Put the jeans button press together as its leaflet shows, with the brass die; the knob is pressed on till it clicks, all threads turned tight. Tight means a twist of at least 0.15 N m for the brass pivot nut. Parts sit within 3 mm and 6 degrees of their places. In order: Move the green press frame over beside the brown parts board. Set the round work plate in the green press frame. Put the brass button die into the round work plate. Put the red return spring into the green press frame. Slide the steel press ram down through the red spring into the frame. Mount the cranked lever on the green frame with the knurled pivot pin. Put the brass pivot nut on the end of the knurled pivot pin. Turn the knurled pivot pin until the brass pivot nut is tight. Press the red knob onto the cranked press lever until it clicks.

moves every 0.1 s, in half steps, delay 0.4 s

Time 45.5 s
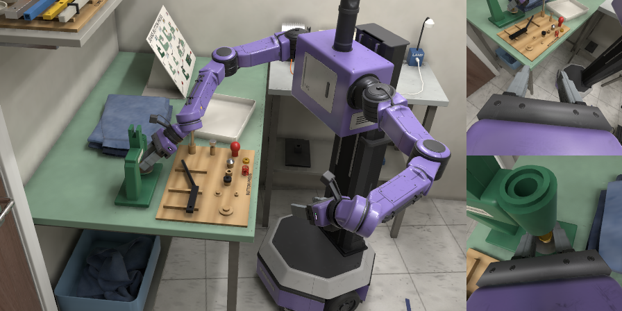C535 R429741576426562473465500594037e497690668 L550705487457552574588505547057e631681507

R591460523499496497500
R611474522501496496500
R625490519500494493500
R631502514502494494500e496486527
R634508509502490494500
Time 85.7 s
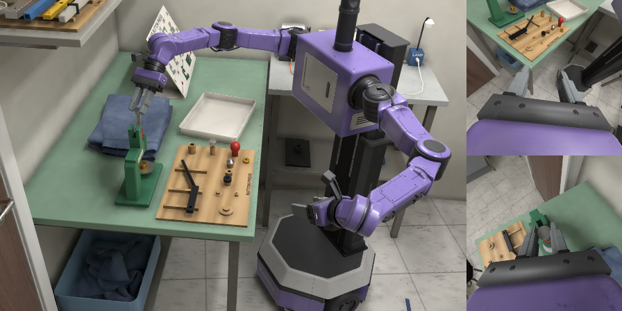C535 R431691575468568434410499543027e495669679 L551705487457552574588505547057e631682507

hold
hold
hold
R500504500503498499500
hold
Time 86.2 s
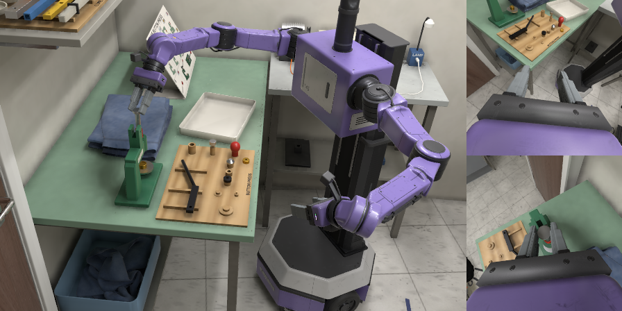C535 R430691575469569435410499543027e495669678 L550706487457552574588505547057e631682507

hold
R497504501
R498504503
R501504503
R502504501
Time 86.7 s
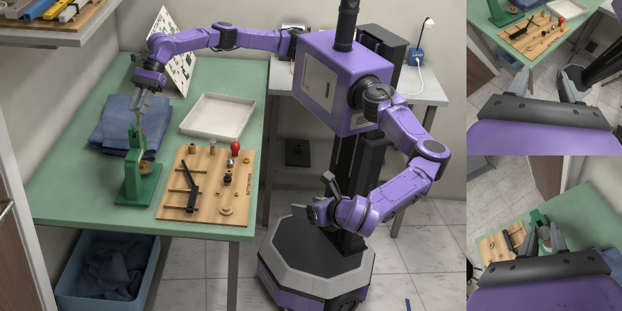C535 R430691575469569435409499542027e495669678 L550705487457552574588505547057e631682507

R501504498
R498504496
hold
R498504496
R498504496
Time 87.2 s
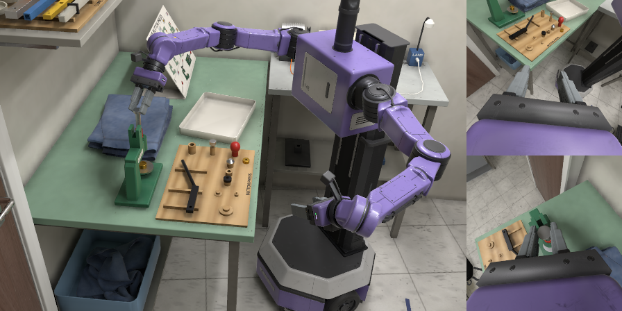C535 R431691575469569435409499542027e495669678 L550705487457552574588505547057e631682507

R497504498
R494504501
R498504503
hold
R498504506
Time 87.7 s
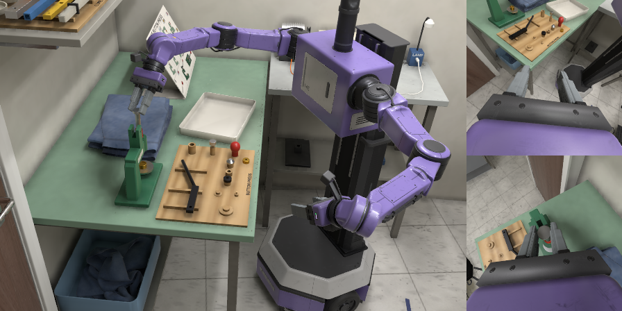C535 R430691575469570435409499542027e495669677 L550705487457552574588505547057e631682507

R498504506
hold
R501504503
R502504501
R503504499
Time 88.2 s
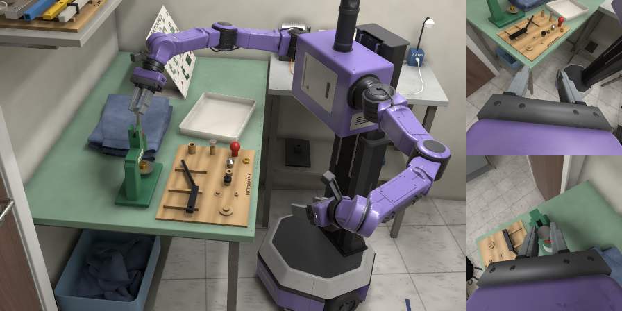C535 R430691575470569435409500542027e495669678 L550705487457552574588505547057e631682507

R501504498
R501504496
R503504495
R503504492
hold
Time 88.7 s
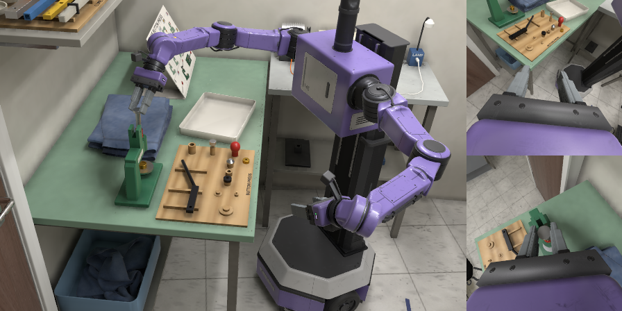C535 R431691576469569435409499542027e495669679 L550705487457552574588505547057e631682507

R500504493
R500504493
hold
R501504496
R499504497
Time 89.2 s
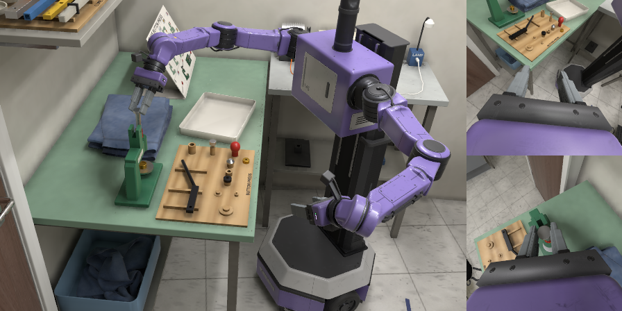C535 R431691575468569435409498542027e495669678 L550705487457552574588505547057e631682507

R498504499
R496504499
R496504502
R496504502
R495504504
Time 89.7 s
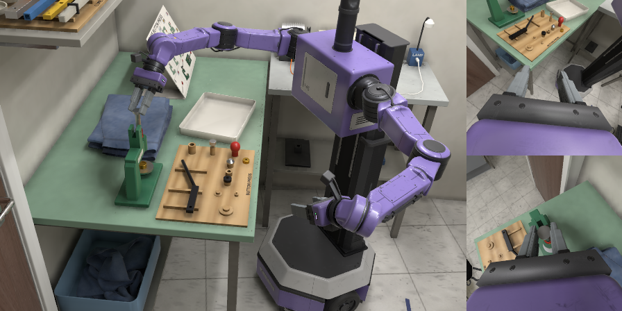C535 R430691574469569435409498542027e495669677 L550705487457552574588505547057e631682507

R494504506
R493504507
R494504508
R497504508
R498504506
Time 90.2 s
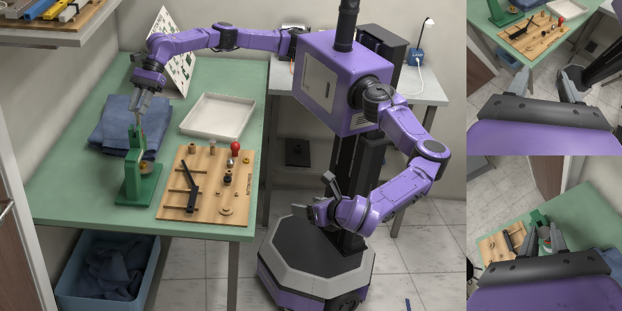C535 R430691575470569435409500542027e495669677 L550705487457552574588505547057e631682507

hold
R501504503
hold
R502504501
R502504501
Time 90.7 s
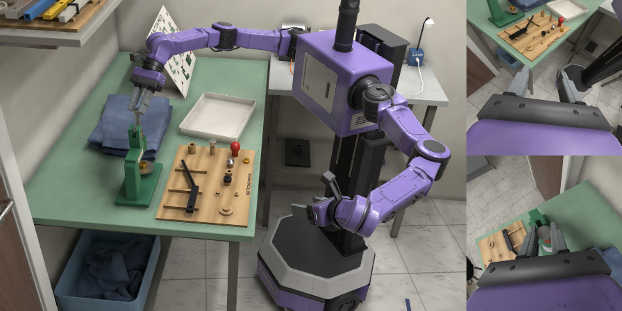C535 R430691576469569435409500542027e495669678 L550705487457552574588505547057e631682507

R504504501
hold
R504504498
R504504493
R507504493
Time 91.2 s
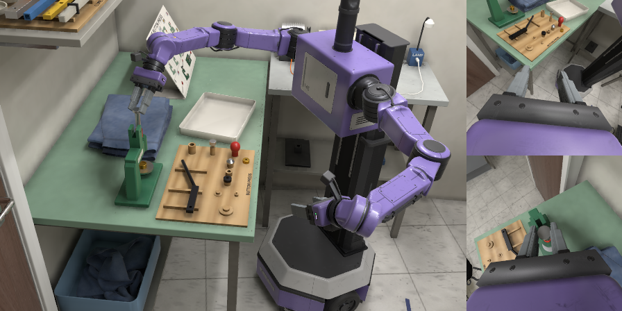C535 R430691576469569435409498542027e495669679 L550705487457552574588505547057e631682507

R507504493
R504504493
R503504492
hold
R502504494
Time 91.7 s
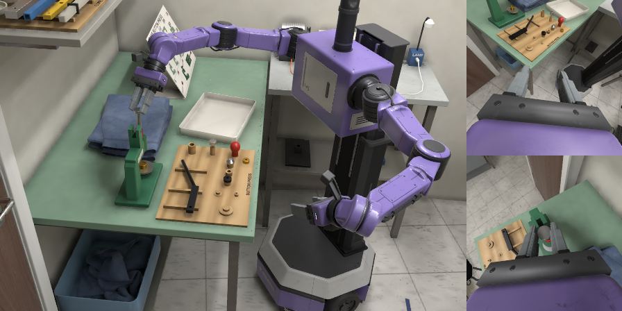C535 R431691576468569435409498542027e495669679 L550705487457552574588505547057e631682507

R503504492
hold
hold
R501504496
hold
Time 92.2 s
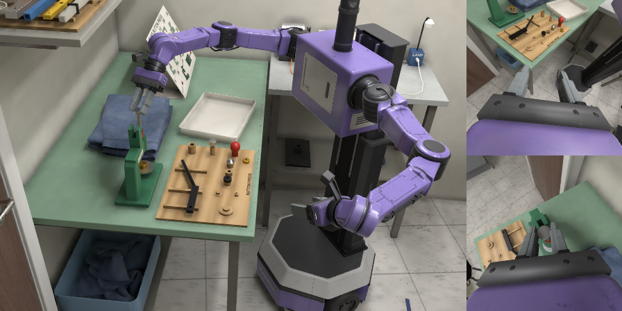C535 R431691575468569435409498542027e495668678 L550705487457552574588505547057e631682507

R498504496
hold
R497504498
R496504499
R494504501
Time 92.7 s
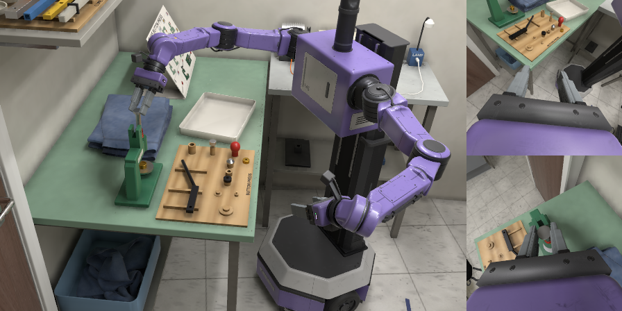C535 R431691574469569435409498542027e495669677 L550705487457552574588505547057e631682507

R493504503
R492504504
R492504504
R493504507
R493504507
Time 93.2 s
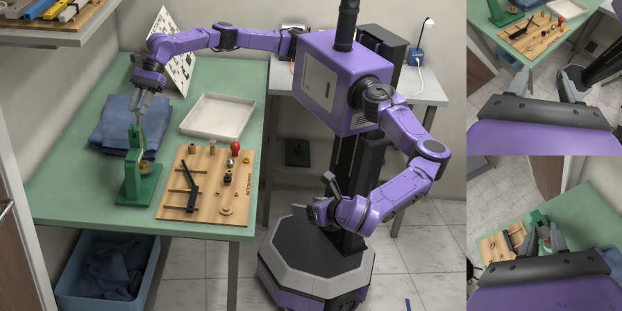C535 R430691574470570435409499542027e495669677 L551705487457552574588505547057e631682507

R494504508
hold
R499504504
hold
hold
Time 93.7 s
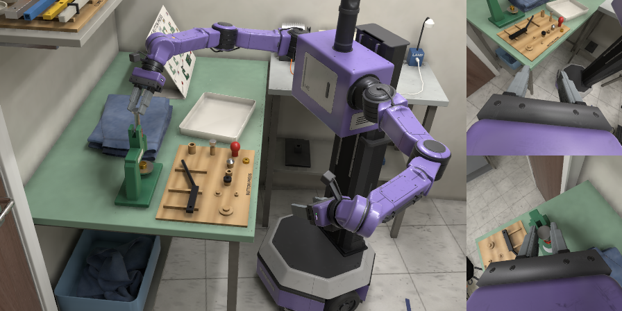C535 R430691575470569435409500542027e495669677 L551705487457552574588505547057e631682507

R501504503
R502504504
R503504502
R503504499
R504504498
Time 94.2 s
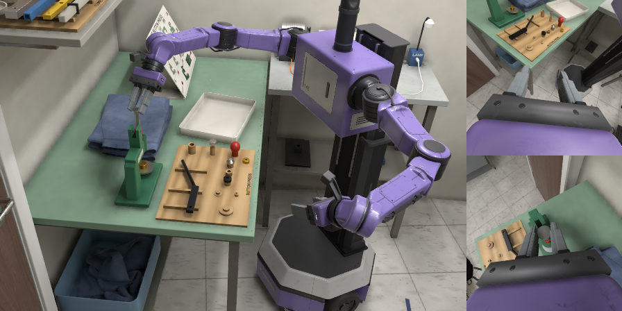C535 R430691576469569435409499542027e495669678 L550705487457552574588505547057e631682507

hold
R507504497
R506502494
R506504494
R506504492
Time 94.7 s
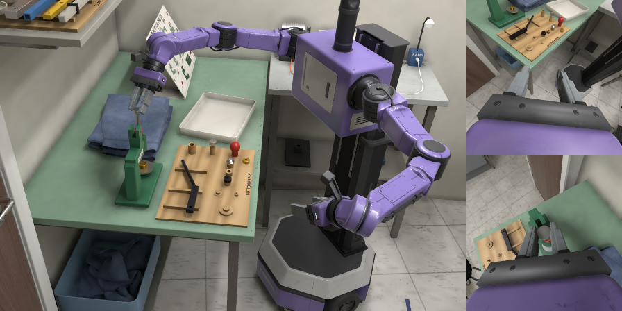C535 R430691576468569435409498542027e495669679 L550705487457552574588505547057e631682507

R504504491
hold
R501502491
R501504496
R499504497
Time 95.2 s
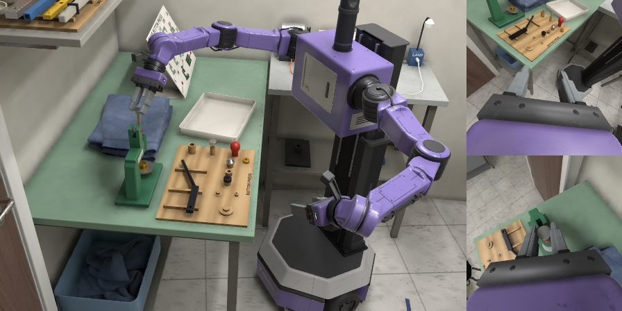C535 R431691575468569435409498542027e495669679 L550705487457552574588505547057e631682507

R500504500499502497500
R499504502499504497500
R500504500499502497500
R500504500501496498500
R500504500500492500500
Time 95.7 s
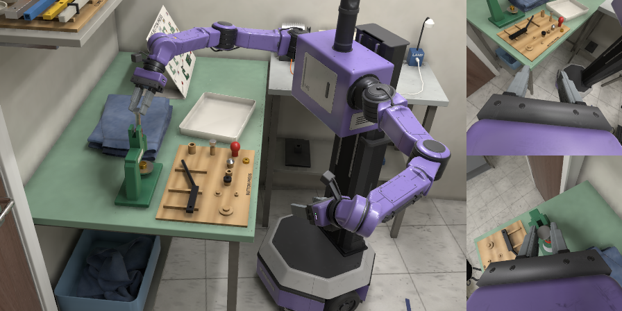C535 R430691575468569435409498542027e495669678 L550705487457552574588505547057e631682507

R500504500500494500500
R499504502500502500500
R497502501501508498500
R499504502501506498500
R500504500501500498500
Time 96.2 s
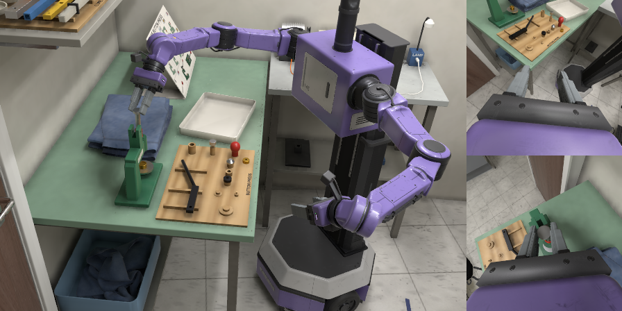C535 R430691575470569434409499541027e495669678 L550705487457552574588505547057e631682507

R500504500500494500500
hold
R498504499500500500500
R498504499501506498500
hold
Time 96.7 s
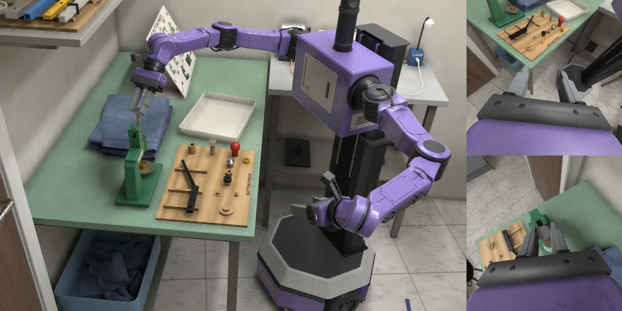C535 R430691575469569435409499542027e495669678 L550705487457552574588505547057e631682507

R499502497503500499500
R499504497500494500500
R499504497500492500500
R497504498500498500500
R497504498500504500500
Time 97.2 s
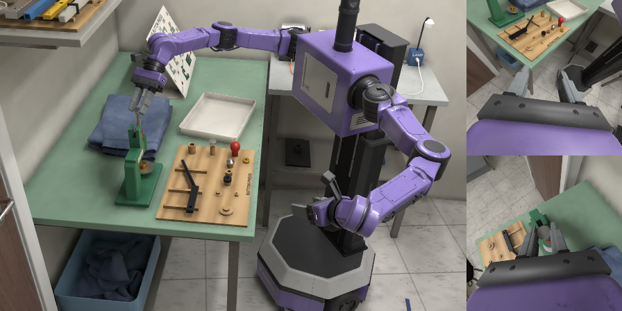C535 R430691575468569435410499543027e495669678 L550705487457552574588505547057e631682507

R498504499500508500500
R498504499500504500500
R497504501500496500500
R496504502500492500500
R499504502500496500500
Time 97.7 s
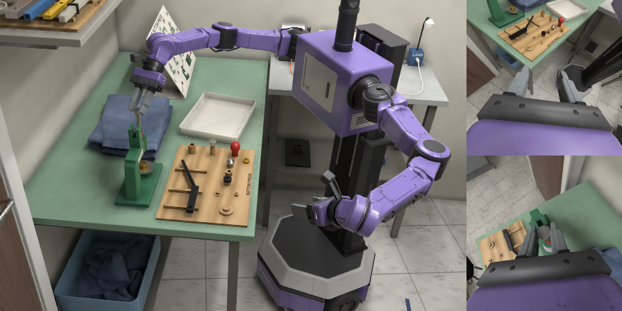C535 R430691575469569435410499543027e495669678 L550705487457552574588505547057e631682507

R499504502502504501500
R499504502502508501500
R501504503
R501504503503498499500
R500504500501492498500
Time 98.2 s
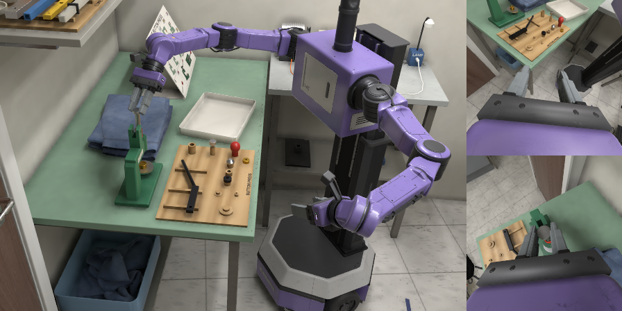C535 R430691575470569434409500542027e495669678 L550705487457552574588505547057e631682507

R498502499501494498500
R499504497500502500500
R501504496500508500500
R500504493
R499504494500498500500
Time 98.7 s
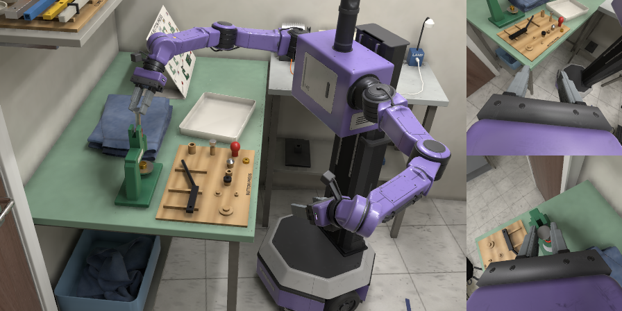C535 R430691575470569434409500541027e495669678 L550705487457552574588505547057e631682507

R499502494500492500500
R498504496
R498504496500500500500
R497504498500506500500
R496504502
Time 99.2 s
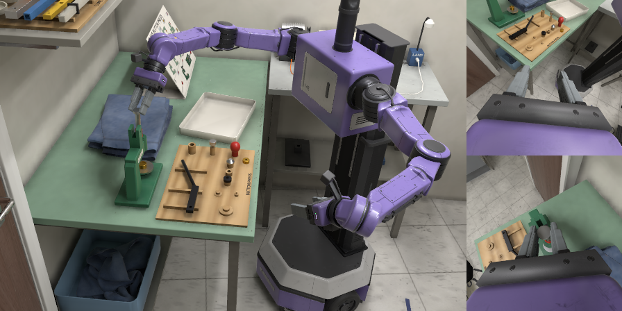C535 R430691575469569435409499542027e495669678 L550705487457552574588505547057e631682507

R496504502500502500500
R496504502500494500500
R497504505
hold
R496504507502504501500
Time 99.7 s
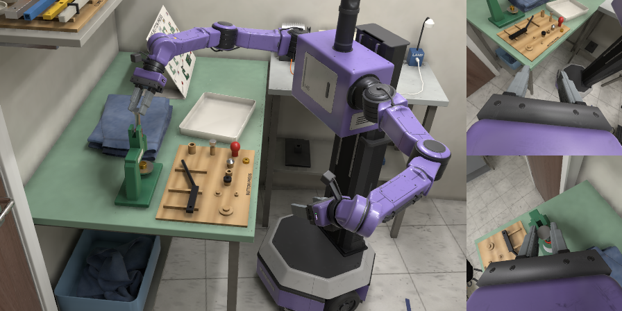C535 R430691575468569435410499543027e495669678 L550705487457552574588505547057e631682507

R497504505502508501500
R499504504502504501500
R499504502502498501500
R500504500503494499500
hold
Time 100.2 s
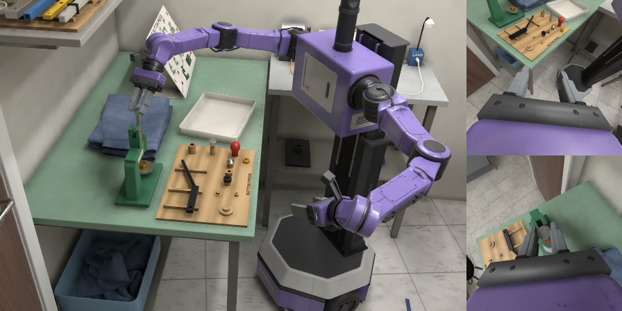C535 R430691575469569435409500542027e495669678 L551705487457552574588505547057e631682507

R500504500501502498500
R501504498500506500500
R504504498
R503504495500498500500
R504502493501494498500
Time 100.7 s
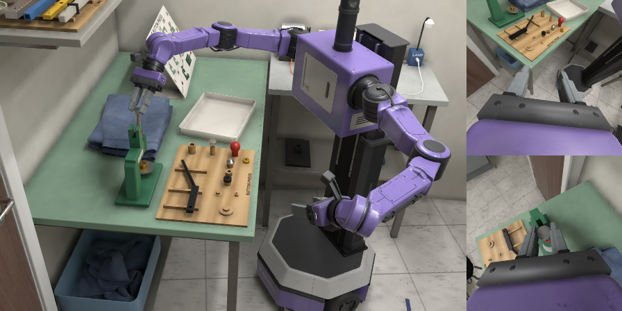C535 R430691576470569435409499541027e495669678 L550705487457552574588505547057e631682507

R503504492
R502504494501500498500
R500504493499506497500
R502504494
R502504494498500499500
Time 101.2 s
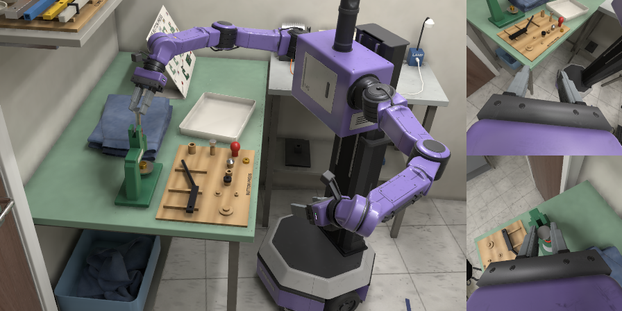C535 R431691575469569435409498541027e495669678 L550705487457552574588505547057e631682507

R503504495498494499500
R501504496499492497500
R499504497499498497500
R497504498499504497500
R498504499500506500500
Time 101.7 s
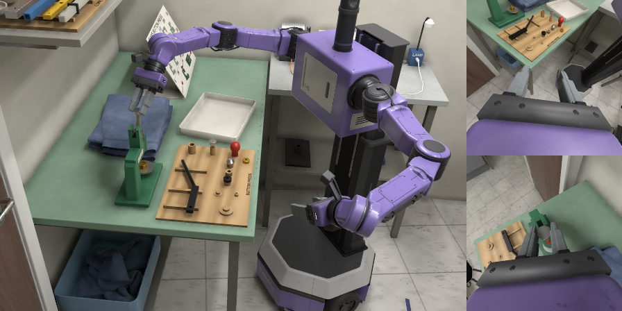C535 R431691574468569435410498543027e495668678 L550705487457552574588505547057e631682507

R497504501500502500500
R497504501500496500500
R495504504499492497500
R495504504500496500500
R495504504500504500500
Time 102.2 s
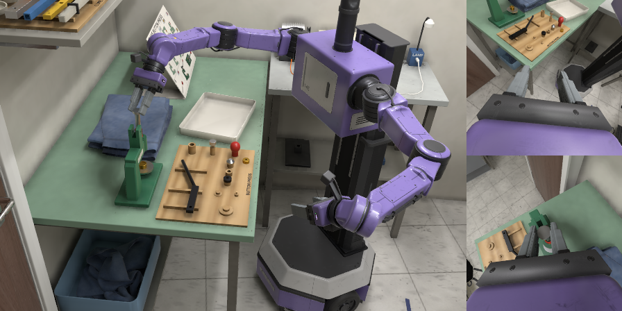C535 R430691574468569435410499543027e495668677 L550705487457552574588505547057e631682507

R495504504502506501500
hold
hold
hold
R494506501
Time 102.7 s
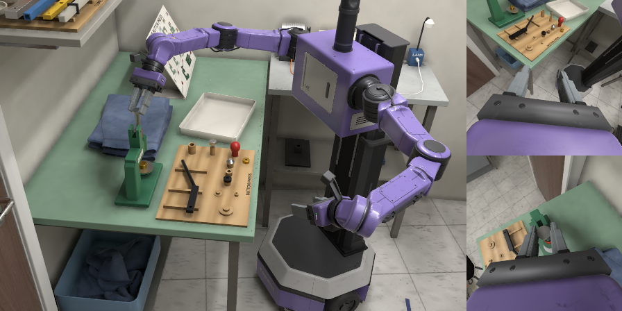C535 R430691575469569434409500542027e495669678 L551705487457552574588505547057e631682507

R494510501
R494516501
R494520501502498501500
R494522501
R496502499501500498500
R494502498503502499500
hold
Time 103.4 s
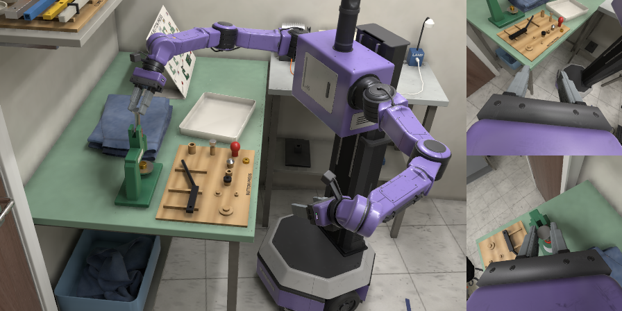C535 R430691575469569434409500542027e495669678 L551705487457552574588505547057e631682507

R497502498
hold
hold
R497498501502498501500
R497496501
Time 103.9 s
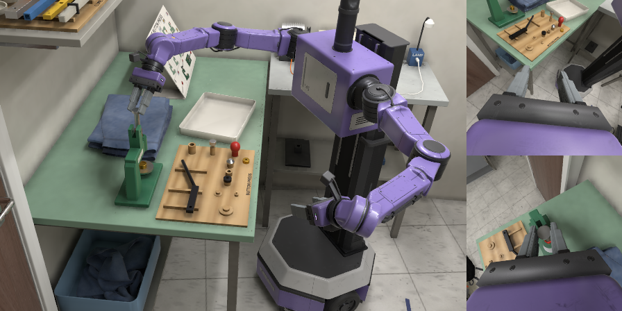C535 R430691575469569435410500543027e495669678 L550706487457552574588505547057e631682507

R499494502
R501494506
R504494508
R505498511
hold
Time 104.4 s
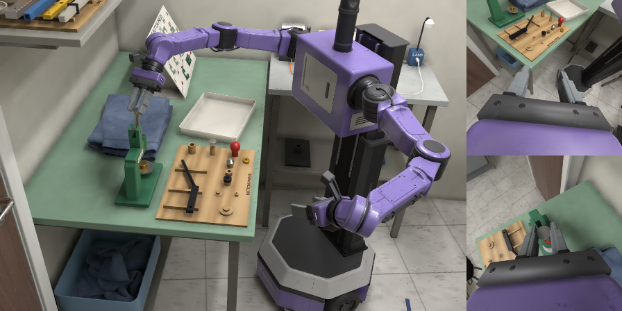C535 R429691575470570435409499542027e495668677 L550706487457552574588505547057e631682507

hold
hold
hold
hold
hold
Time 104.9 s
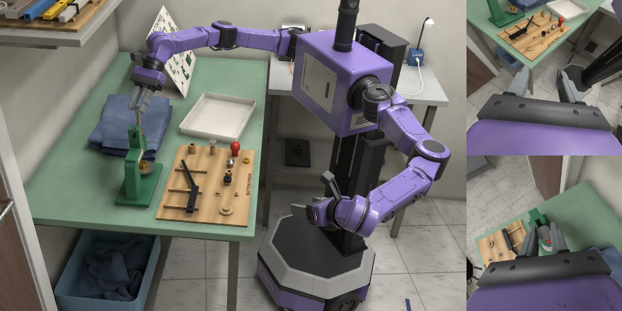C535 R430691576469569435409499542027e495668679 L550705487457552574588505547057e631682507

hold
R503496499
R504496498
R507496497
R507498497
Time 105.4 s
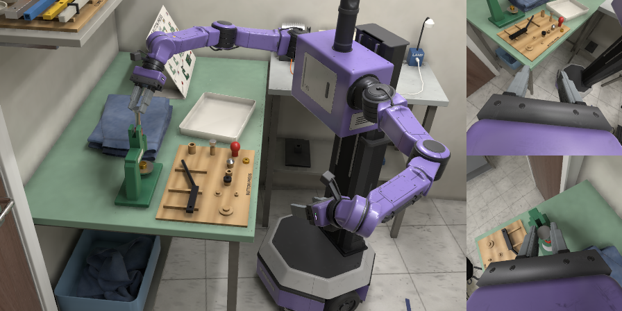C535 R430691576469570435409499542027e495668679 L550706487457552574588505547057e631682507

hold
hold
hold
hold
hold
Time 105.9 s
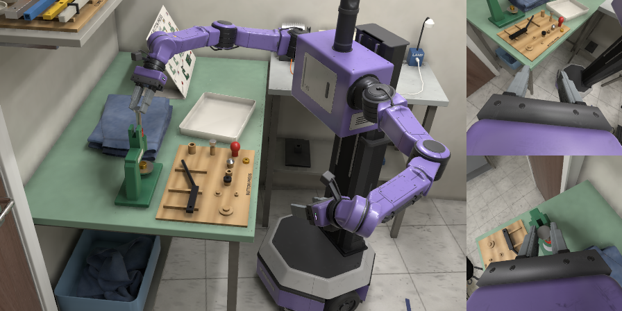C535 R431690576469569435409499542027e495668679 L550706487457552574588505547057e631682507

hold
R500498500
hold
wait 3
R500498500
R501498498
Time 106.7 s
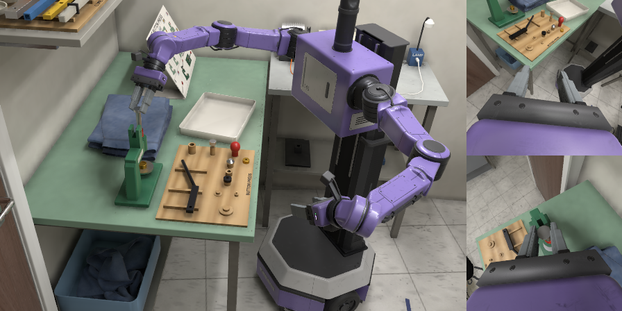C535 R431690576469570435409499542027e495668679 L550706487457552574588505547057e631682507

hold
hold
R499498502
R499498504
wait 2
R501502503
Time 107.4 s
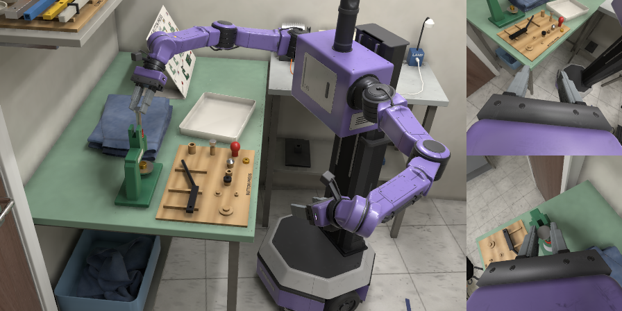C535 R431690575469570435409499542027e495668679 L550706487457552574588505547057e631682507

R502506501
R500508500
R500510500
R500510500
R502512501
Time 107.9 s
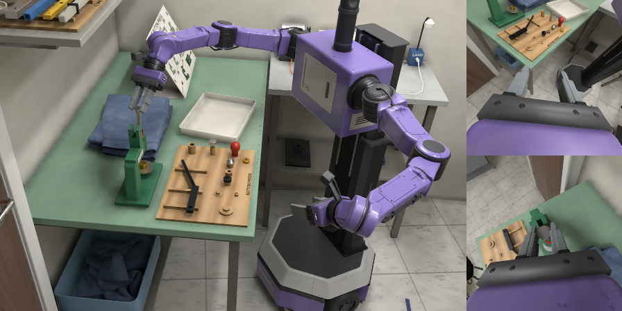C535 R431690576469569435409499542027e495668679 L550706487457552574588505547057e631682507

hold
hold
hold
R499512502
R499526502
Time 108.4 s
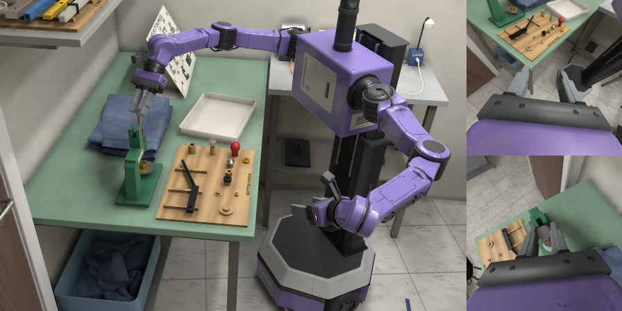C535 R431693576469570435409499542027e495669680 L550706487457552574588505547057e631682507

R499544502
R499552502
R499550502
R499542502
R499532502
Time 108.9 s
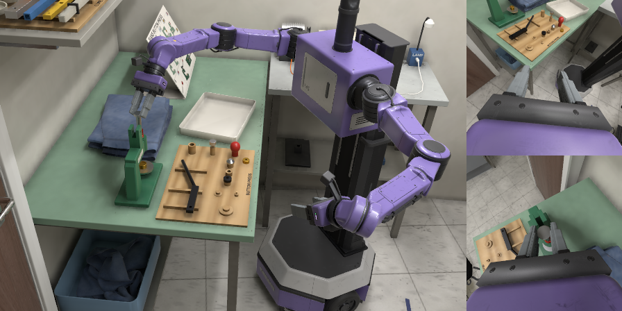C535 R431696576469569435409499542027e494671680 L550706487457552574588505547057e631682507

R499526502
R499518502
hold
hold
hold
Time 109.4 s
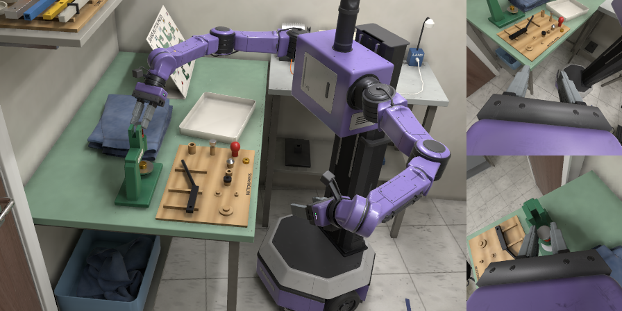C535 R430705576470569435409500542027e494676681 L550706487457552574588505547057e631682507

hold
R499498502500502500510
R499498502500502500507
hold
hold
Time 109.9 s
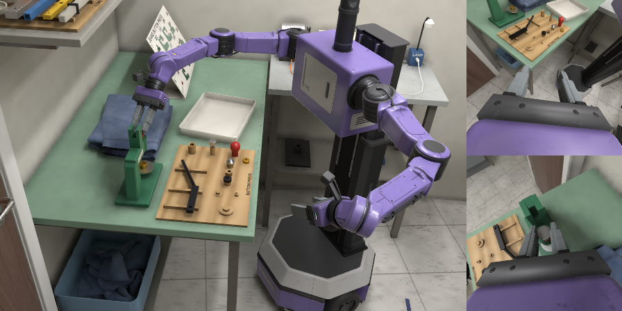C535 R430707576470569435409500542027e494676681 L550706487457552574588505547057e631682507

R501500498
hold
hold
hold
R505488511 L493500517500498500480
R511476522 L484500538498496499500
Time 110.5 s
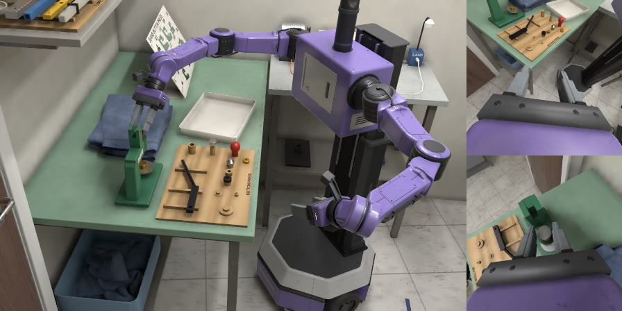C535 R430707576469569435410500543034e494676681 L550706487457552574588505547057e631682507

R515466534 L472502563497490498500
R515464534 L463504584495486497500
R509470523499500502500 L454506600495480497500
R500478507499502502500 L449510608494476494500
L444512612494472494500
